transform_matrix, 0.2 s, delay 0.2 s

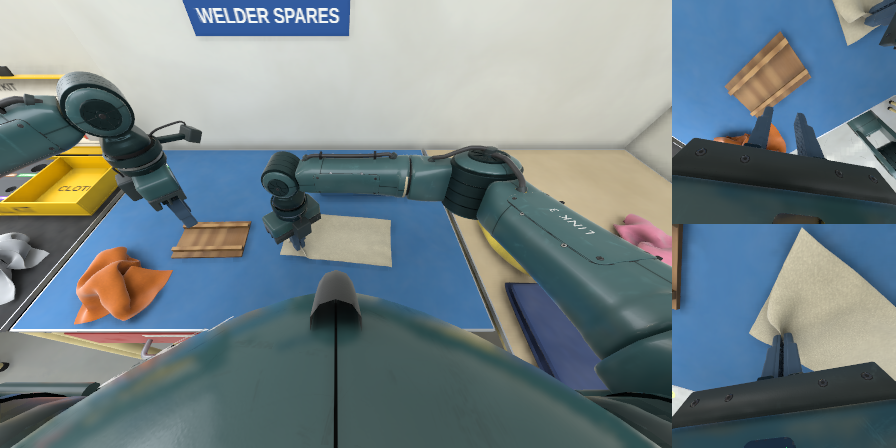R 406 90 823, -1 1 -100, 63 -77 -1, 3. L 395 296 943, 1 0 -100, -77 -63 0, 31. Base. Head 0 52. Camera 105 0 1278, 62 0 -78, 0 -100 0
right matrix: 0.773 0.635 -0.007 0.406 0.635 -0.773 0.005 0.090 -0.002 -0.009 -1.000 0.823; gripper: 0.003
left matrix: 0.634 -0.773 0.005 0.395 -0.773 -0.634 -0.004 0.296 0.006 -0.002 -1.000 0.943; gripper: 0.031
base: 0.000 0.000 0.000
head: 0.000 0.899

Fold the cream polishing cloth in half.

right matrix: 0.773 0.634 -0.025 0.407 0.635 -0.772 0.032 0.088 0.001 -0.040 -0.999 0.828; gripper: 0.005
